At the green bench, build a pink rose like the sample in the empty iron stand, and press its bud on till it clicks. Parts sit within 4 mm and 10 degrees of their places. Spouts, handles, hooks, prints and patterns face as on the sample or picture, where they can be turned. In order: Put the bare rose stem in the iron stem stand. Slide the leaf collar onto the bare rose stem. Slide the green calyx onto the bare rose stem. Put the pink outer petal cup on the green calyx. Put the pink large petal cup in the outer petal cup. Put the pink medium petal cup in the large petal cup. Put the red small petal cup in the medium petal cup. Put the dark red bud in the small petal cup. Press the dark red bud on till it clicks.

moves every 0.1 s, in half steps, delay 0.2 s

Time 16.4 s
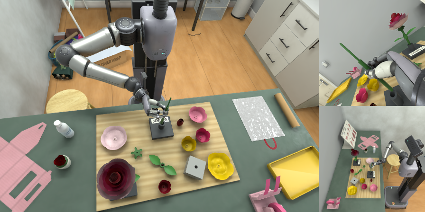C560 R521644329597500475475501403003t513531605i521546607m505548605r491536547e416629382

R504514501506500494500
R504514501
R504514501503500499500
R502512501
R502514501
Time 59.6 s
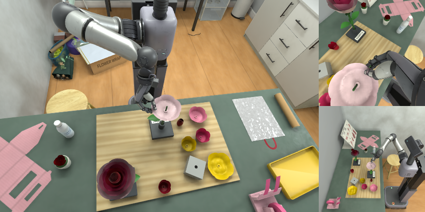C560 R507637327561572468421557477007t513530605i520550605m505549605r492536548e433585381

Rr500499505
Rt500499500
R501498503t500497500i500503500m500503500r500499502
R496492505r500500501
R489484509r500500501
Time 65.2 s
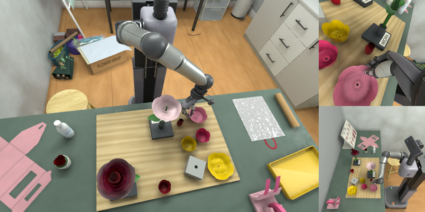C560 R558681345534589471406531485000t513533606i521545606m506544606r492534555e505595367

R501500503t501511497i500497499m499494499r500500497
Ri500497498
Ri500496498r500500498
hold
R499496502i499495498m500494497r500500498
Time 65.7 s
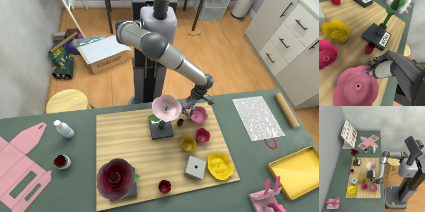C560 R558682345534589471406531485000t513534605i520545606m505544606r492534552e505595367

R499486502
R497472501
R493452502r500501498
R483430505
R472408507
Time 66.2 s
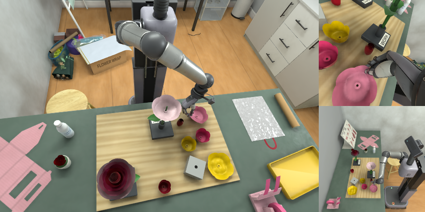C560 R558679345534589471406531485000t513534605i521545605m505544607r492534550e503592367

R462394512
R455386514501500498500
R450384515
R450384515501498498500
R450384515
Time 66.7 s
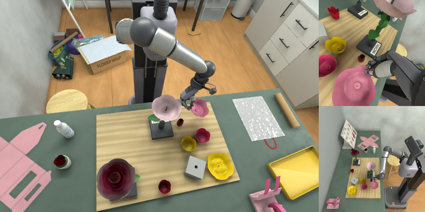C560 R551658347535589471406532485000t513534605i521545605m505544607r492535548e490580371

R450384515
R449384512
R444390504500498500500
R436398490
R424418469501498498500
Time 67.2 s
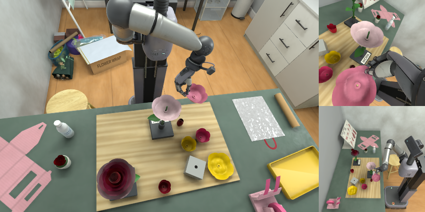C560 R540633349536589471407533484000t513534605i521545605m505544607r492535548e474571377

R414440449
R410468429
R412490419500500500500
R420506419500498500500
R432512428
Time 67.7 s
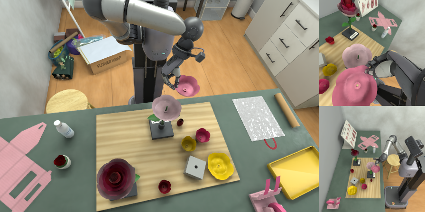C560 R522619340538588472407534483000t513534605i521545605m505544606r492535548e456572379

R451514447
R468512465
R484508484
R496502494
hold
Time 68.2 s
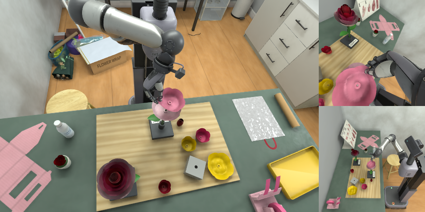C560 R510621327538588473408534483000t513534605i521545605m505544606r492535548e449576377

hold
Rt501509497m500493496r500501500
hold
hold
hold
hold
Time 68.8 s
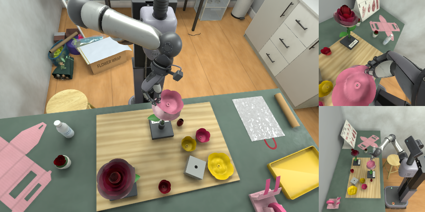C560 R509621327538588472408534483000t513533605i521545605m506543606r492536548e449577377

R504500501
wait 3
R501502504498500493500
R496506505494502485500
R492510506489502477500t500510497i499496499m498495497
R487514506486502472500
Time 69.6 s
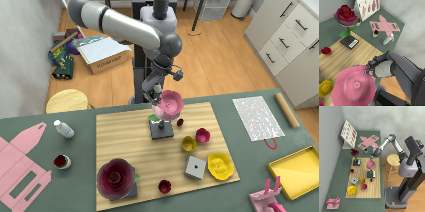C560 R510622327540587472408536482000t513533605i521545605m507543606r492536548e447577378

R489518507488502475500
R494518506490500480500
R499518504
R501514503498500495500
R503510503
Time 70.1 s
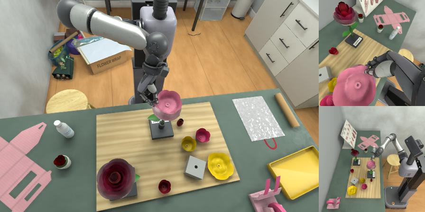C560 R508625327554577464416550480000t513534605i521545606m505543606r492536548e437582380

hold
R502502501
R502500501
hold
hold
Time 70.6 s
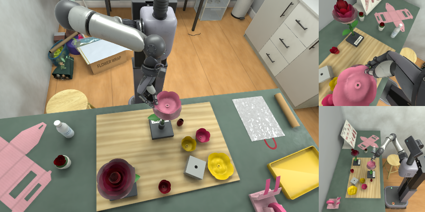C560 R508627328555576464416551480000t513534605i521545606m505543606r492536548e437582380

R504504501499500502500
R504510501499502504500
R504518501500502506500
R504522501499502508500
R504520501499502508500
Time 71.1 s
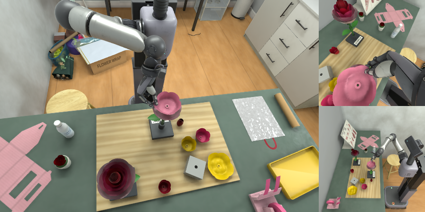C560 R508628328553576463416550480000t513534605i521545606m505543606r492536548e438582379

R504518499498502506500
R504512501499502504500
hold
hold
hold
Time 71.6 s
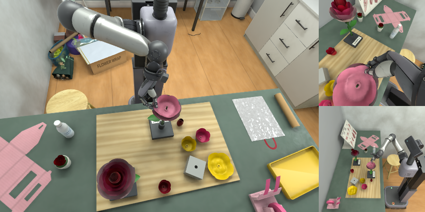C560 R508632327550578462413546481000t513534605i521545606m505543606r492536548e439582378

R502498501t500507498i499496499m500496498
Rt500503499i499499499m500499499
Rt500499500i500501500m500501500
Rt500498500i500503500m500502500
Rt500497500i500504500m500503500
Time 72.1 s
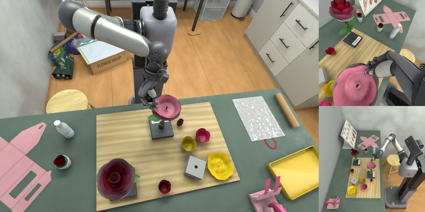C560 R508632327549578462413546481000t513533605i521545606m505544606r492536548e439582378

Rt500496500i500504500m500504500
Rt500494500i500506500m500507500r500499503
Rt500496499r500499504
Ri499502499r500499505
Rr500499504
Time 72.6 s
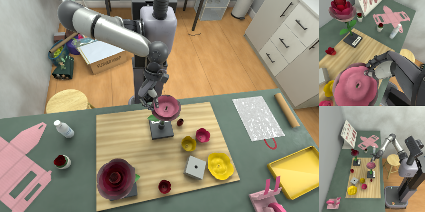C560 R508632327549578462413546481011t513527605i521551606m505550606r492535550e439582378

Rt500497500i500502500m500502500
R499494504m500502499
R495488507t500498500r500500501
R490478511i500501500
R486468516
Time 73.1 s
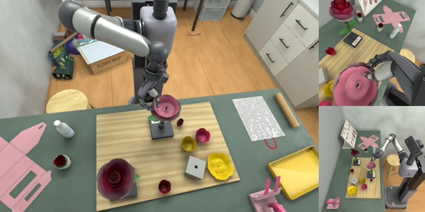C560 R508632327549578462413546481016t513525605i520554605m505554606r492534555e439582378

R483450519499496502500
R486436521501492504500
R504436512499482510500
R532448500499474515500t500496500i500504500m500505500
R566462487498468518500t500487500i500513500m500513500
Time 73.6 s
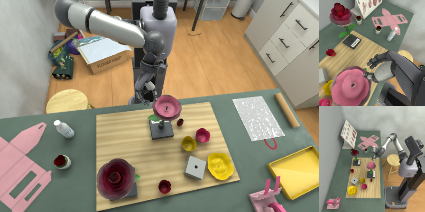C560 R504623331549579464413544478018t513524604i520555605m505554605r492534555e436580383

R596476478497464520500t500480500i500520500m500520500
R619486476498464518500t500475500i500525500m500525500
R628492473498466518500t500477499i500521499m500522500
R632496474498464518500
R630500473498462518500i500506499
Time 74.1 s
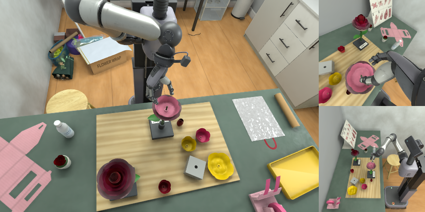C560 R521616328546585474416532457066t513501605i520579606m505579605r492534555e454574377

R625508476497460520500
R616520477497460520500
R602534480495460520500
R591550483495460520500
R575568486495460520500
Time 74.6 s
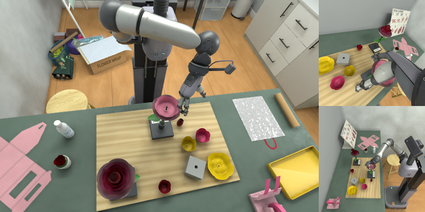C560 R547618322538591486428520434081t513490604i520589604m505588605r492534555e479576371

R563584488497460520500
R552602491497460520500
R543614492497460520500
R539620492497460520500
R536620493497460520500
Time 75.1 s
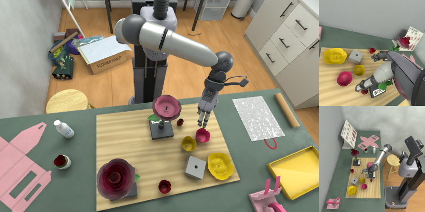C560 R561633319528596493446509416081t513490603i520589604m505588605r492534555e490583368

R535616495497462520500
R531606496498466518500
R524582498497474514500
R515554499499482508500
R508528501499490504500
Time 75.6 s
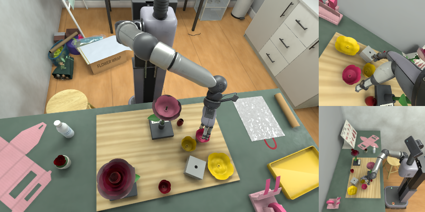C560 R569661318513599498474501404081t513490603i520589604m505588605r492534555e500597364

R502512501
hold
hold
hold
hold
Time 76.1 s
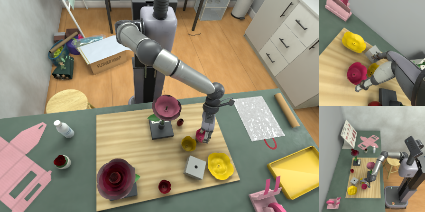C560 R570666317510599498480500402081t513490603i520589604m505588605r492534555e501599363

hold
hold
R497498501
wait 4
R501510503
R503522503500498500500
R506538502
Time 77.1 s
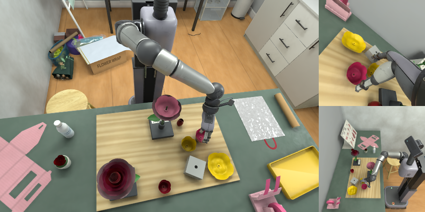C560 R570666317510599498480500402081t513490603i520589604m505588605r492534555e501599363

R508546501
R506548502
R504542501
R504534501
R504526501
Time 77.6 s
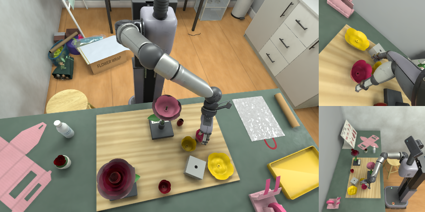C560 R571675317510599498480500402081t513490603i520589604m505588605r492534555e503604362

R501518503
hold
hold
Rt500507501i500494501m500496500
Rt500508501m500495500
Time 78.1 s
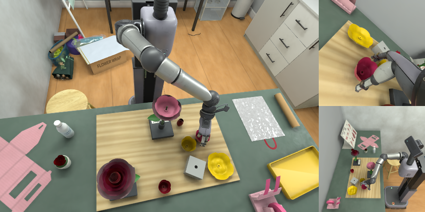C560 R572680317510599498480500402081t513490603i520589604m505588605r492534555e504606362

Ri500494500m500495500
Rt500505500i500496500m500495500
Rt500504500i500495500m500495500
Rt500505500i500495500m500495500
Rt499500500i499500500m500495500
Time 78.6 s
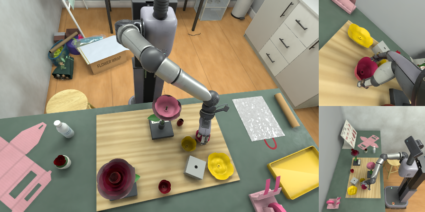C560 R571680317510599498480500402068t513500605i520580605m505581605r492534555e504606362

Rt500499500m500495500
Rt500504500i500498500m500499500
Rt501510500i500495500m500499500r500500498
Rt500509501
Rm500497500r500500497
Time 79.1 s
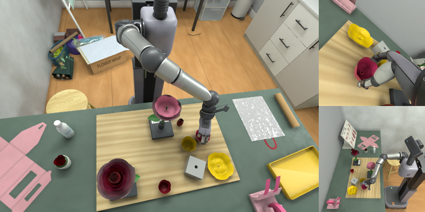C560 R571680317510599498480500402065t513501604i520578605m505578605r492534555e504606362

hold
Rr500500498
Rr500500498
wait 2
R501486503t501507500r500501499
R499472502
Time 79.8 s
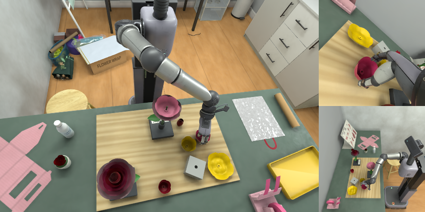C560 R571680317510599498480500402065t512501605i520579605m505578605r492534551e504606362

R495448507
R489428513
R481406523500498500500
R474392531
R468384538
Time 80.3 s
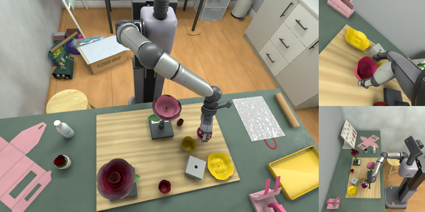C560 R570669319510599498481500402064t513502604i520579605m505578605r492535550e501599363

R467380539500496500500
R467380541
R467380541
R465382539501498503500
R463382538501496503500
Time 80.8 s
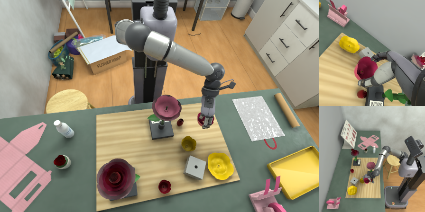C560 R563643327511599498483500402064t513502604i520579605m505578605r492535550e489584367

R454386535
R441394530500496500500
R419412519
R401436506500496500500
R385466490
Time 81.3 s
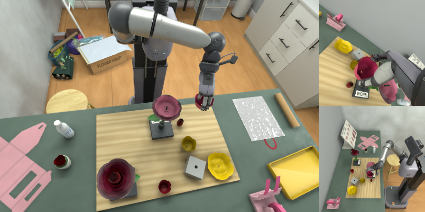C560 R552620333510599498485500401064t513502604i520579605m505578605r492535550e476574373

R380490480502496501500
R388504476
R403510479
R429512484
R455512491
